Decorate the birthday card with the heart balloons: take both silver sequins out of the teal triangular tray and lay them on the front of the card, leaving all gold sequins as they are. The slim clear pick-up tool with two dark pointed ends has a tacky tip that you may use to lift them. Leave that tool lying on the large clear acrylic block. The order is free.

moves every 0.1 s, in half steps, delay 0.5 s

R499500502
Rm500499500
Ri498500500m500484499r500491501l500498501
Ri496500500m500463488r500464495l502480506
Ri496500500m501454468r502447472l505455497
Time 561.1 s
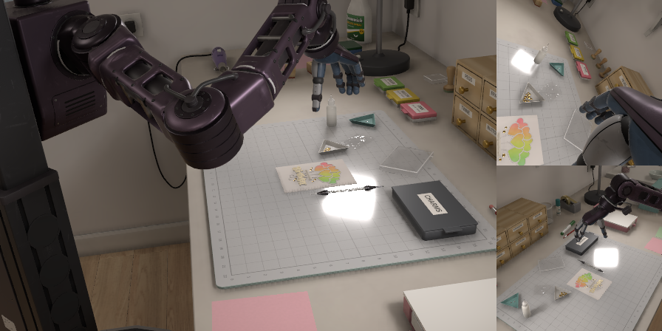C526 R531592495500600500562500578081t513490603i518589604m503590605r489590602l476588586e480574428

Ri497500500m502466464r502458456l506449473
Rm501485474r502482464l503469461
Rm501496489l502491469
Rm500499495l500500489
Rm500500496r500500496l500501496
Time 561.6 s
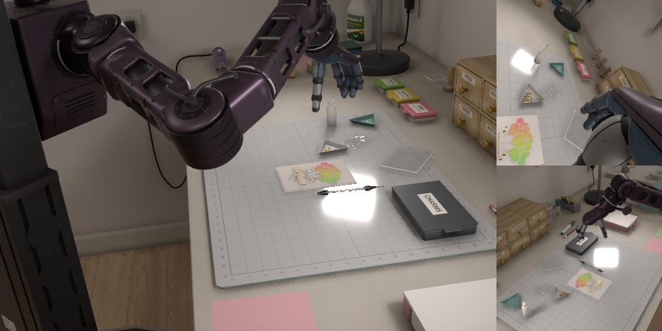C526 R531592495500600500562500578068t513490603i514589604m504551591r489551595l478564591e480574427

Rr500500498l500500499
Rr500500498l501500499
Rl501500499e498494499
Re494488498
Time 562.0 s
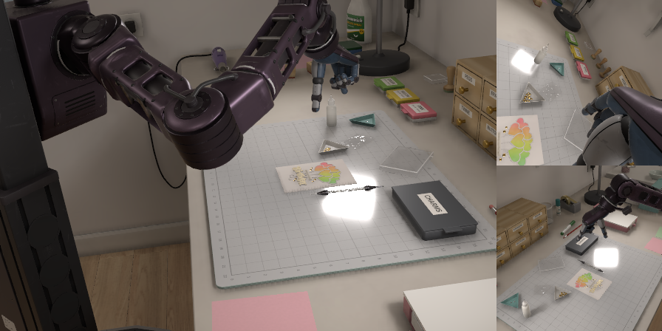C526 R531592495500600500562500578061t513489603i513589604m505536565r491533559l482532552e480574427

hold
Re493484496
R499502502e491480495
Re491476495
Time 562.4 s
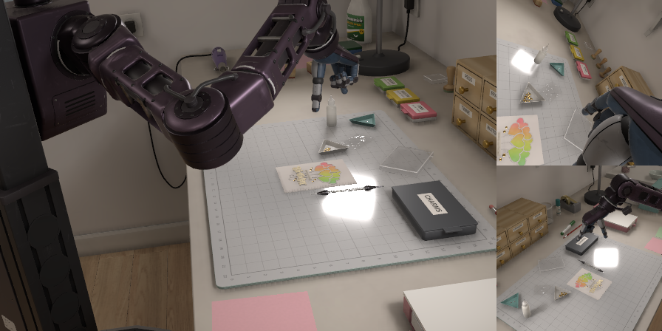C526 R531592495500600500562500578061t513489603i513589604m505537562r492533556l482532551e479574427

Re491476495
Re491474495
Re491470495
Re493470496
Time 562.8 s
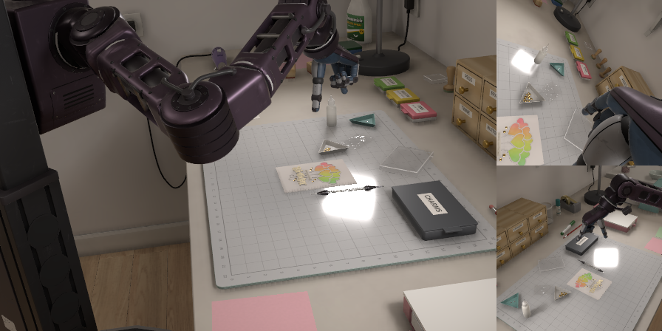C526 R531592494500600500562500578061t513489603i513589604m505536562r492533556l482533550e478570427

Re491472498
R500500503e491468498
Re493460496
R499502502e494462498
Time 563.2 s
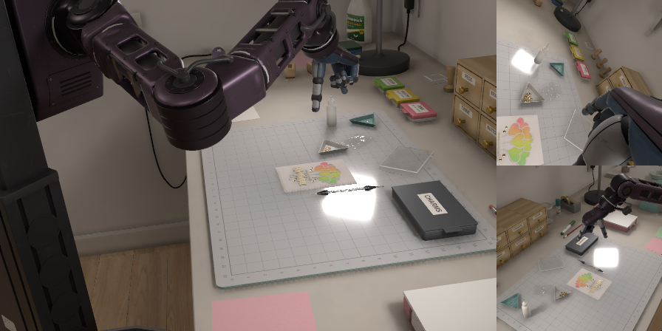C526 R531592495500600500562500578061t513489603i513589604m505536562r492533556l482533550e477565426

Re494466498
Re496466499
Re497466500
Re497464500
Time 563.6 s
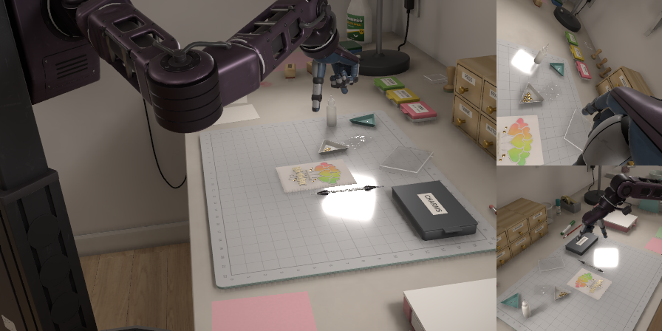C526 R531592495500600500562500578061t513489603i513589604m505536562r492533556l482533550e475558425

Re499462502
Re500460503
Re502460501
Re503464503
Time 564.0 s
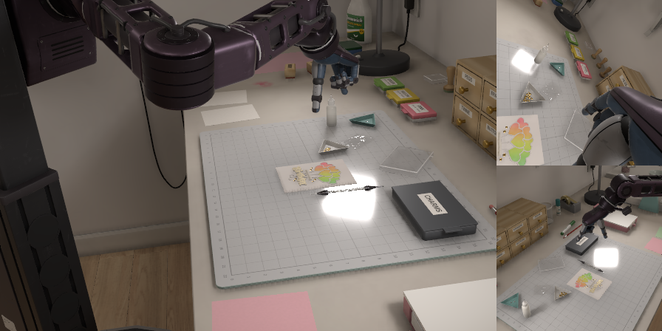C526 R531592495500600500562500578061t513489603i513589604m505536562r492533556l482533550e474550425

Re503466503
Re505466504
Re505468504
Re505470504
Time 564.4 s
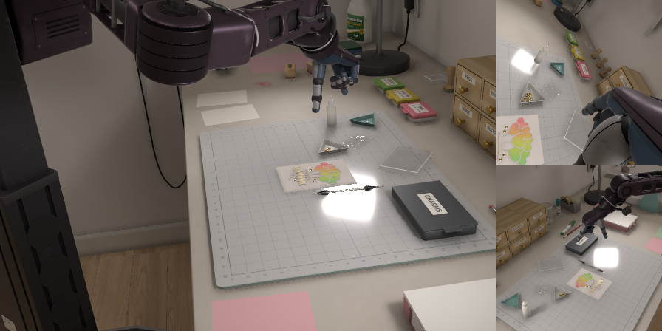C526 R531592495500600500562500578061t513489603i513589604m505536562r492533556l482533550e474542425

Re505470504
R499498502e506470505
Re505470507
Re506466508
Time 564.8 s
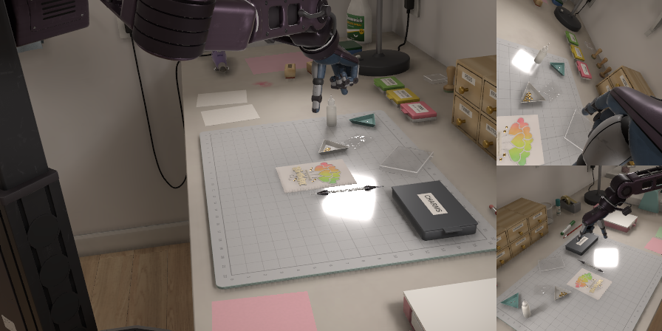C526 R531593495500600500562500578061t513489603i513589604m505536562r492533556l482533550e475535426

Re508470506
R497498503e506478505
Re505486504
hold
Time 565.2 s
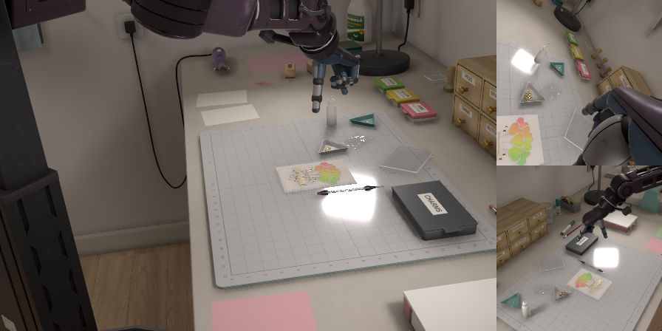C526 R531592494500600500562500578061t513489603i513589604m505536562r492533556l482533550e476529427

R500498503e503492503
hold
hold
hold
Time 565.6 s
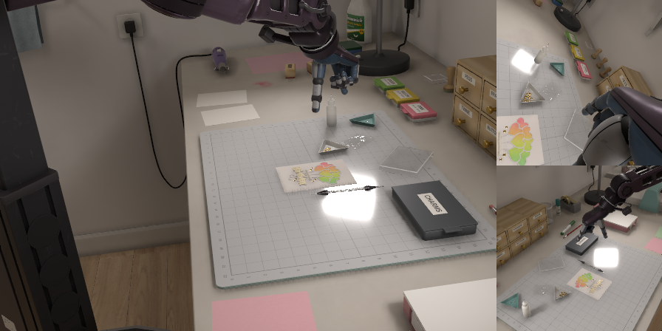C526 R530592495500600500562500578061t513489603i513589604m505536562r492533556l482533550e477524428

hold
R499500502500504500500t500501500i500499500
R500516497500520500500t500508501i500491500e476544503
R501534496500538500500t500512496i500485492e457580511
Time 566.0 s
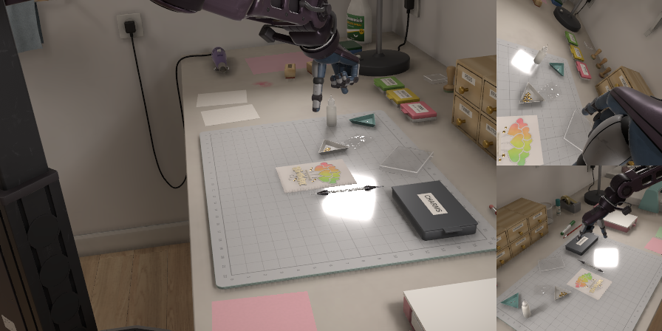C526 R531592495500600500562500578061t513489603i513589604m505536562r492533556l482533550e478523429

R503538497500554500500t500514490i500485487
R503536497500564500500t500512487i500489488
R504532495498566499500t500511490i500490494
R504530495498566499500t501511495i501490499
R504530495498568499500t501510498i501489500
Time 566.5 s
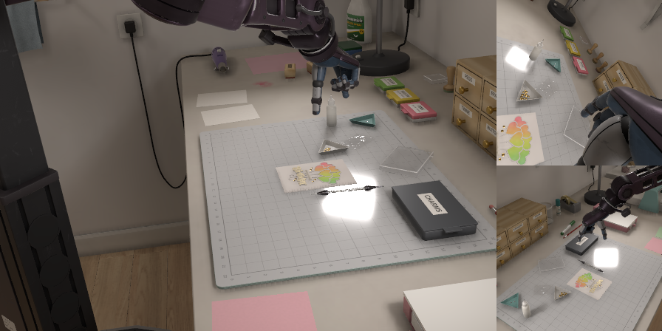C526 R531596494500600500572500569047t513497604i513578603m505536562r492533556l482533550e473531429

R504532493498568499500t501510500i501495500
R504532493500568500500t500504500i500499500
R504532493500566500500t500502499i501495498m500500499r500501498l500500499
R504532493498566499500t500498500i500498500m501500500r500501499l500501500e493546570
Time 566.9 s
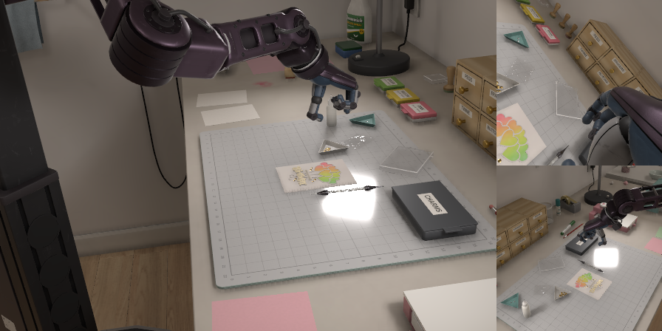C526 R532603492499600500596500530024t513513591i514563591m505536562r492533556l482533550e463551437

R506530492498566499500t500502500l500500501e493546580
R506526492498560499500t501507498i501494498m500500499l500500499e471560627
R502524494497554500500t500502500i500501500m499500500l500499500e465556651
R497528497499550502500i500502501e478534641
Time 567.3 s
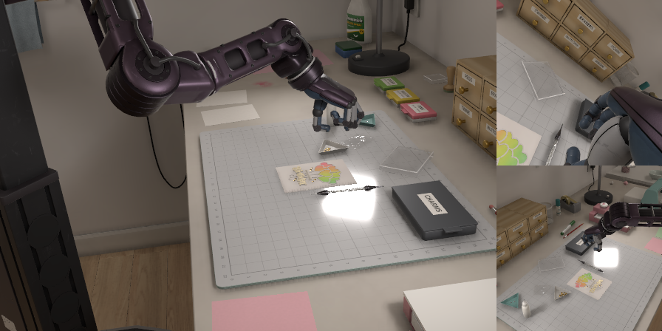C526 R533610491500600501597501476012t514521590i515555591m505536562r492534555l482533550e457565451

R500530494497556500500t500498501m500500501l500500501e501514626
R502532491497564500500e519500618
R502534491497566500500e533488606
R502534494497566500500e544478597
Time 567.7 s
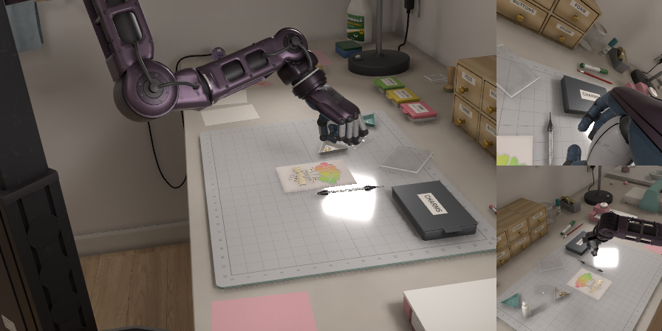C526 R534615489500600501582500442007t514525589i515552590m505536561r492534555l482533550e452576474

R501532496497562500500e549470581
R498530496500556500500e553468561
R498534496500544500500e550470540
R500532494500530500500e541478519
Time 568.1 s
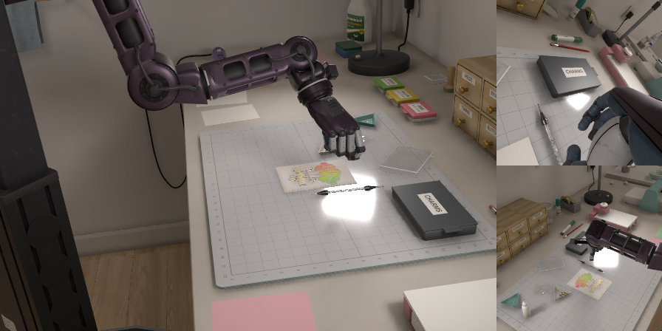C526 R535623488500600501544501410011t514523590i515556592m505536562r492534555l482533550e455576499

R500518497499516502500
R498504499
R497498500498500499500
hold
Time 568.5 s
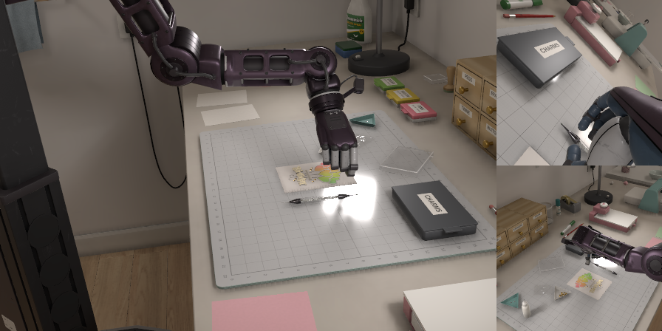C526 R535629488500600501513501401011t514523590i515556592m505536562r492534555l482533550e464570512

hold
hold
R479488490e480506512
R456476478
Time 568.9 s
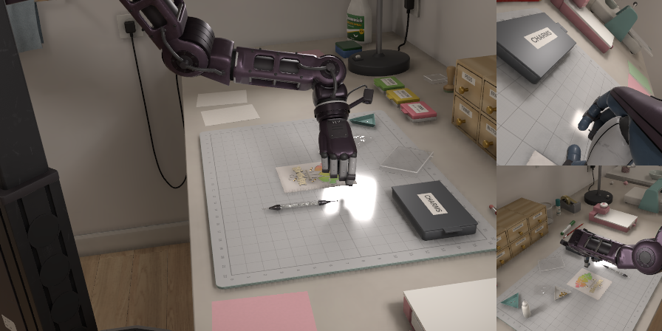C526 R535631487500600500506500400011t514523590i515556592m505536562r492534555l482533550e467569513

R434476470e432526497
R425488465e426528482
R427500465e431524479
R436510470e440518478
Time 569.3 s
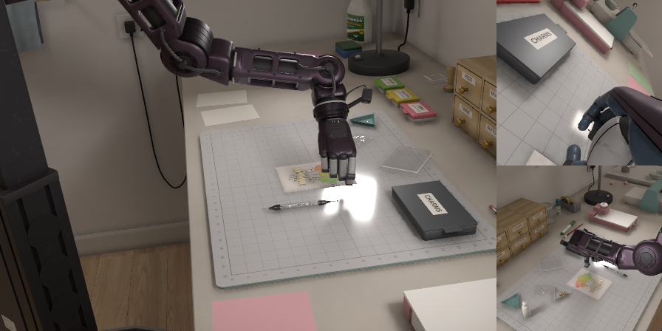C526 R534630487500600500506500400011t514523590i515556592m505536562r492534555l482533550e466569514

R451518477e454514474
R465522486e468512473
R481514492e484506481
hold
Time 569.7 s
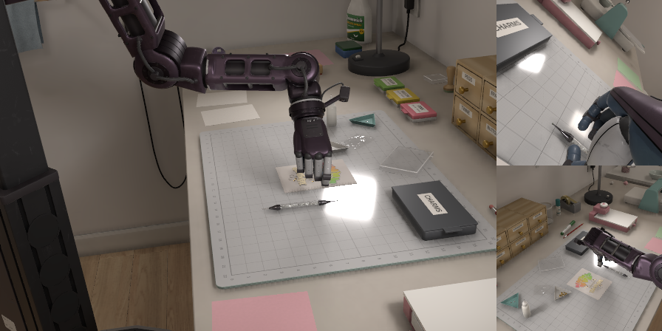C526 R520627480501600500506500400011t514523590i515556592m505536562r492534555l482533550e451574512

hold
hold
hold
hold
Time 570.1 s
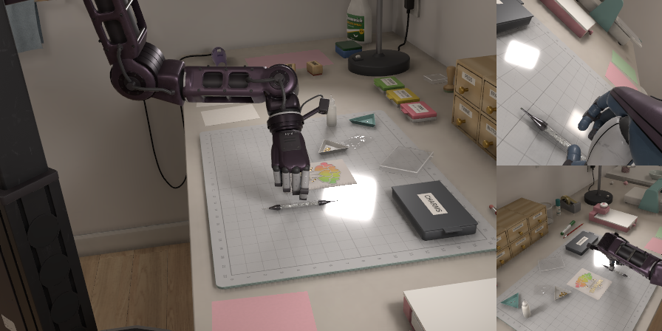C526 R513631476500600500506500400011t514523590i515556592m505536562r492534555l482533550e443577508

R497498503
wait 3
R499516502e503504487
R499532502e503506474
R500532500e505506473
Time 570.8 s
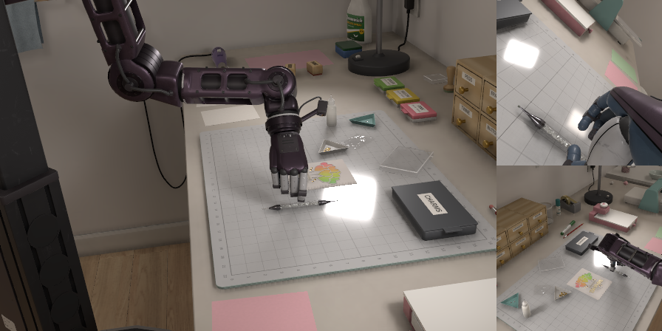C526 R513631476500600500506500400011t514523590i515556592m505536562r492534555l482533550e443577508

R498524499e504502480
R499512502
R499504502
hold
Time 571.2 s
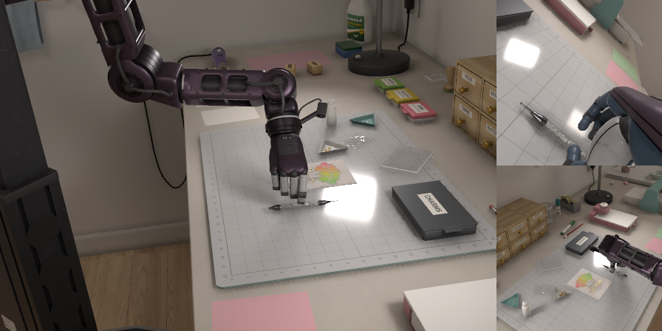C526 R513634476500600500506500400011t514523590i515556592m505536562r492534555l482533550e444577505

R499502502
Rt500505500i500495500
hold
hold
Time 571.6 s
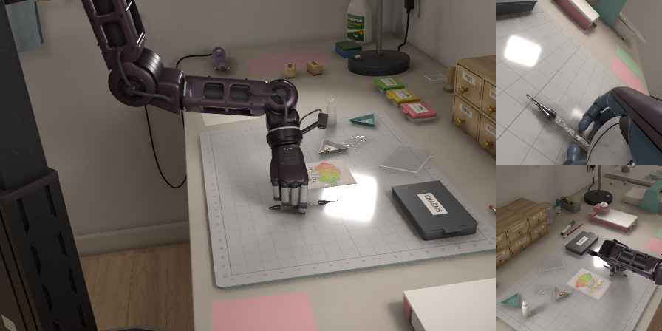C526 R513637476500600500506500400011t514523590i515556591m505536562r492534555l482533550e444577503

Ri500496501
Ri500496501
Rt500501500i500496501
Rt500497500i500495500
Rt500500499i500499499l500500499
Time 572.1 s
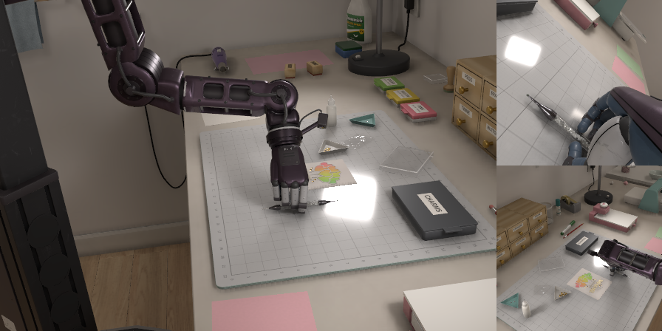C526 R513637476500600500506500400004t514527590i515551591m505536562r492534555l482533550e444578503

Rm500500498r500500499l500500498
Rt500503499r500500498
Rm500500498l501501498
Ri500499501
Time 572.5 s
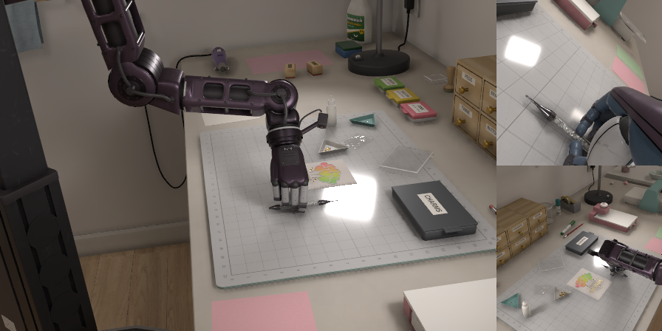C526 R513637476500600500506500400002t514527591i515547592m505536562r492534555l482533550e444578503

Rm500500499r500500499
hold
R499494502
R502484504502498501500
R513470519506488500500
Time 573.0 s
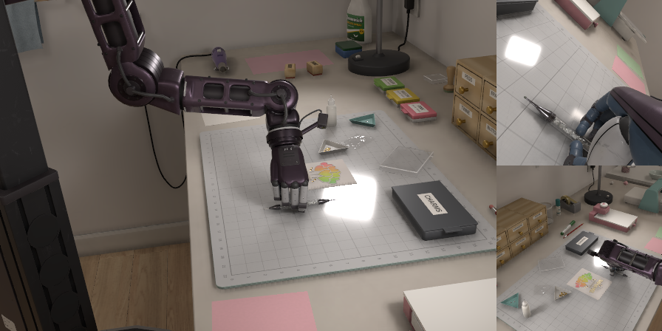C526 R513637476500600500506500400002t514528590i516548591m505536560r492534553l482533548e444578503

R529460537510476498500
R545456559513460498500
R556454576514450496500e513500500
R560458587515444494500e517502483
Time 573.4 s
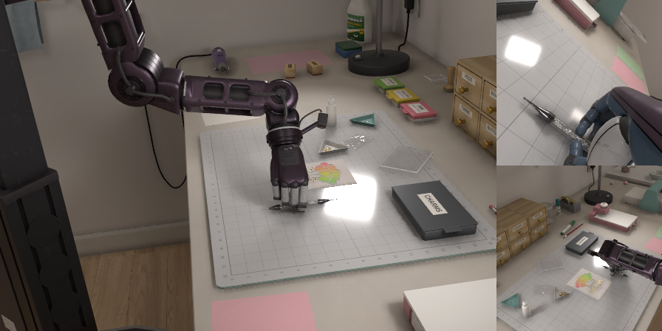C526 R513637476500600500506500400002t514528590i515548592m505536559r492534553l482534548e444578503

R559464592514442493500e522500477
R555466593512438492500t501502500i501498499
R552468596509436492500
R548470598508434491500e534496484
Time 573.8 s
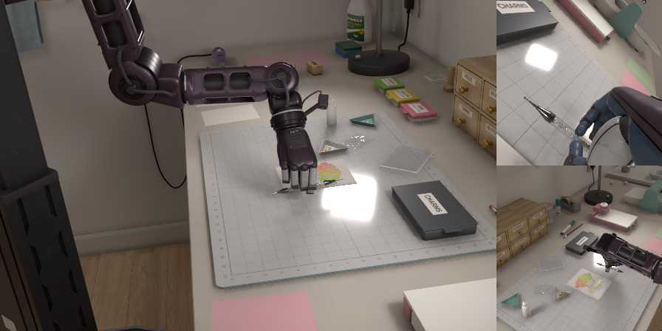C526 R520629485500600507527507404002t514528590i515548592m505536559r492534553l482534548e445577504

R545470596506434490500e538496480
R541472594502432488500e538494483
R536474593500432487500e540490487
R532474592496432486500e552486473
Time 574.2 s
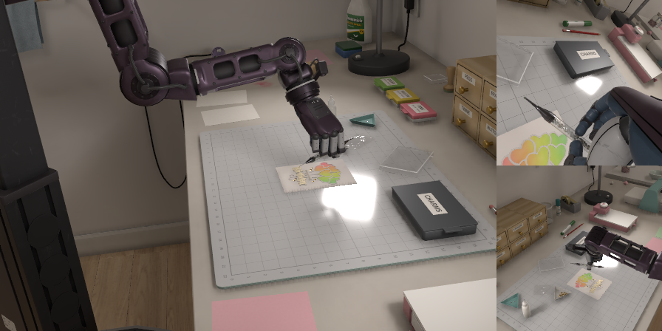C526 R531621504499599516564512424001t515528590i516548592m505536559r492534553l482534548e450577502

R527476589494434485500e554484473
R525478582492436485500
R525478579489434483500
R523478575487436481500
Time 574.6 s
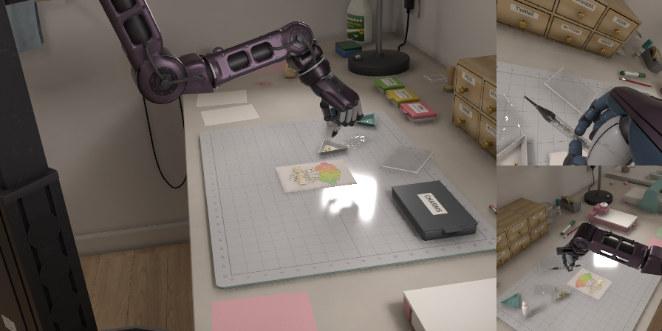C526 R540616524498599517592508462001t515528590i516548592m505536559r492534553l482534548e458576499

R522478571484436479500
R521478565482438477500
R523480559480440478500
R527480552478442476500
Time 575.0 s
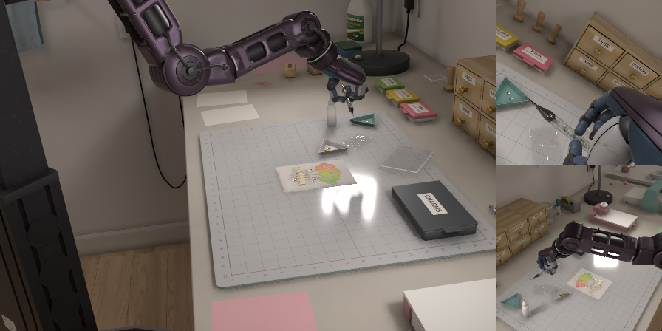C526 R547611542501599511600498508001t515528590i516548592m505536559r492534553l482534548e468572496

R529480546475444474500
R534482537474446472500
R540482531469448471500
R550484521466450469500
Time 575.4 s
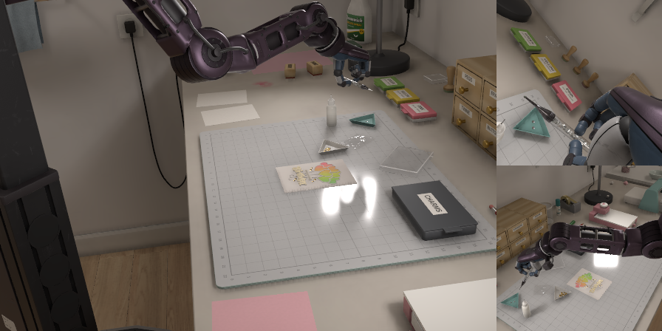C526 R552607556514599502585487552001t515528590i516548592m505536559r492534553l482534548e478566497

R554488514465454468500
R557494504465460468500
R555498497469466469500
R535498496480480480500
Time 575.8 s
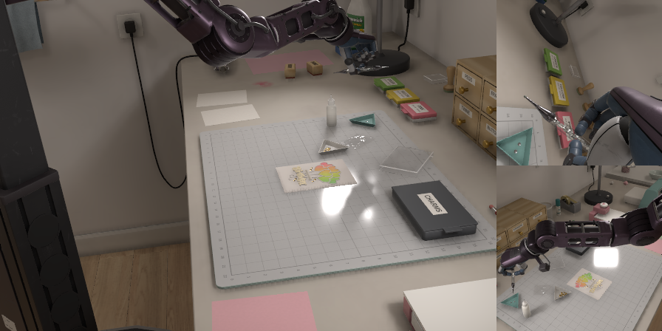C526 R559603564533594493555487583001t515528590i516548592m505536559r492534553l482534548e489558500

R513496498
hold
hold
hold
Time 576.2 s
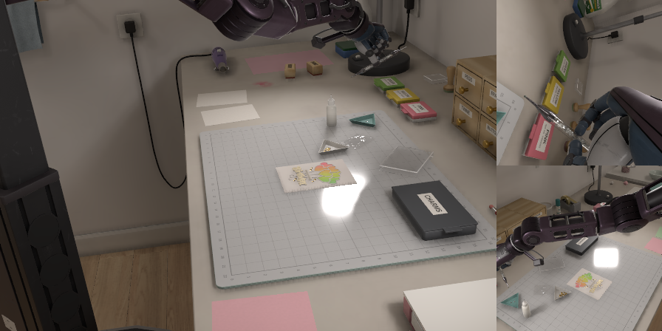C526 R573601567559579484522503597001t515528590i516548592m505536559r492534553l482534548e496548507

hold
R496498499
R494498498
hold
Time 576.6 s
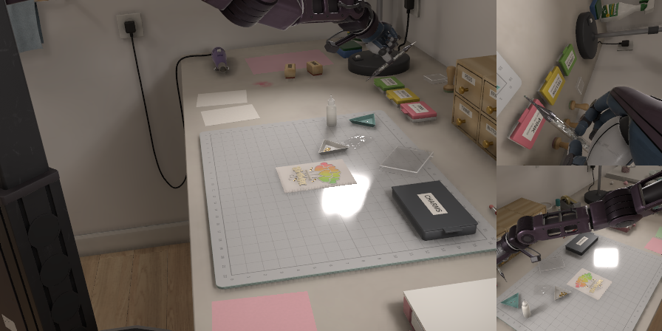C526 R575601566562577483519506598001t515528590i516548592m505536559r492534553l482534548e497547509

hold
hold
R497502500
R497514500e500516500
R497530500e500536497
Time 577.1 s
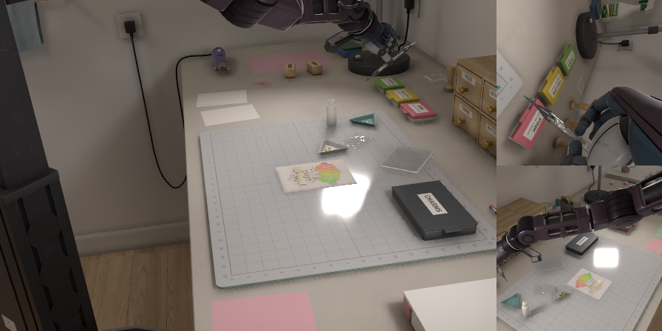C526 R575601566562577483520506598001t515528590i516548592m505536559r492534553l482534548e496547508

R497546500e501548498
R497552500e499548504
R497550500e499544504
R497548500e499544502
R498544499e500546500
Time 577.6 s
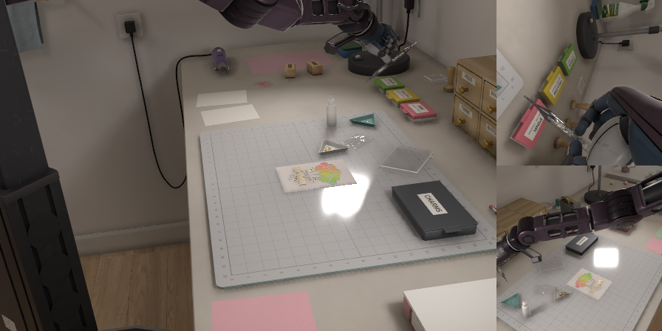C526 R575603566562577483519506598001t515528590i516548592m505536559r492534553l482534548e496551508

R497538500e500548494
R497522500e502538491
Re500516494
hold
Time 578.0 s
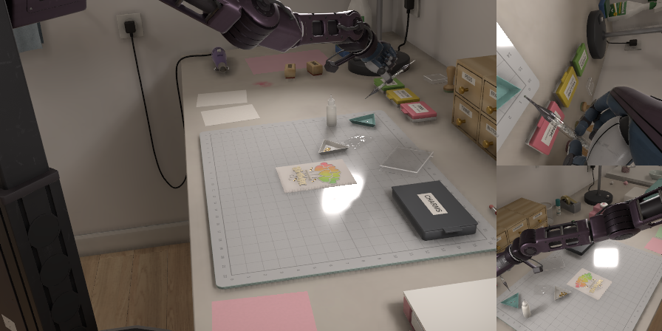C526 R575614566562577483519506598001t515528590i516548592m505536559r492534553l482534548e496560509

hold
hold
hold
R496506502
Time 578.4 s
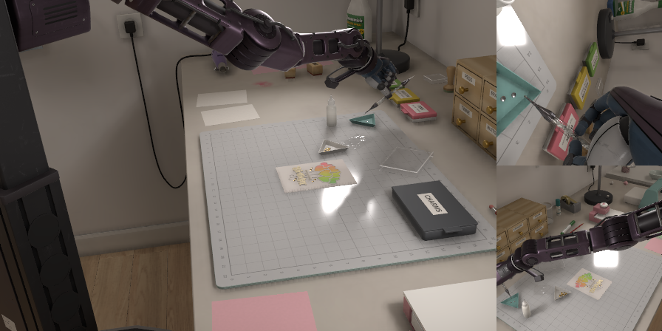C526 R575621566562577483520506598001t515528590i516548592m505536559r492534553l482534548e497568508

R497512503
R497514503
R496512502
R497508500
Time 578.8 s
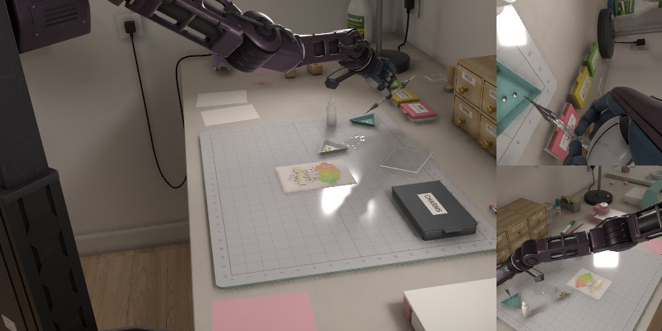C526 R575621566562577483520506598001t515528590i516548592m505536559r492534553l482534548e496567508

R498506499
R498504499
R498504499
hold
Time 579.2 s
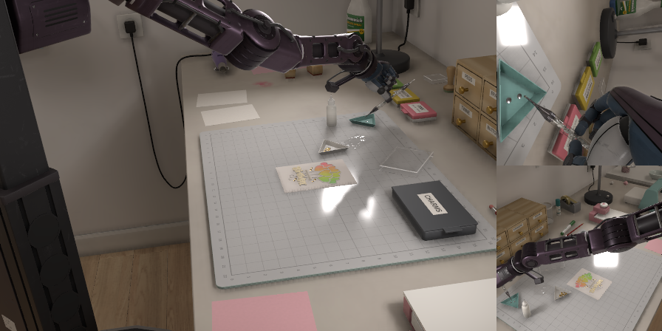C526 R575624567562577483519506598001t515528590i516548592m505536559r492534553l482534548e496567511

hold
R496494502
R494490500
R496484499
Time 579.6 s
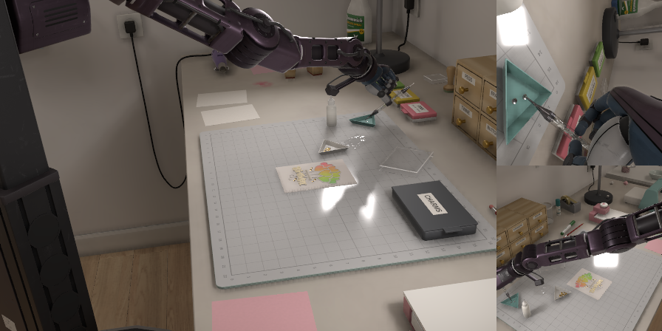C526 R575625566562577483520506598001t515528590i516548592m505536559r492534553l482534548e496566512

R496478499
R497474500
R497476500
R498484499
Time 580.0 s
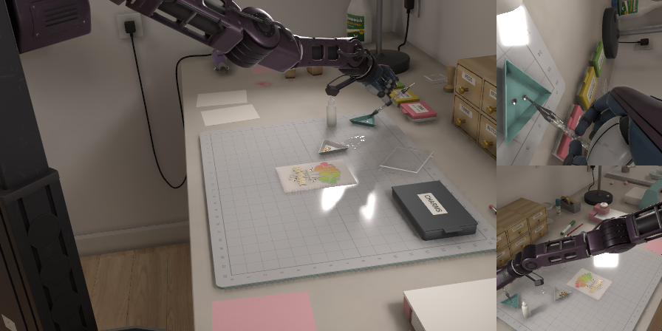C526 R575625567562577483519506598001t515528590i516548592m505536559r492534553l482534548e496567512

hold
hold
hold
R495510493
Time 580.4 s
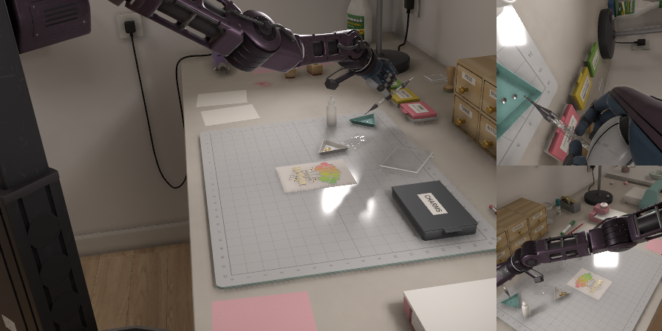C526 R575621567562577483519506598001t515528590i516548592m505536559r492534553l482534548e496567509

R492522488
R493526489
R495520493
R497514497
R497510500
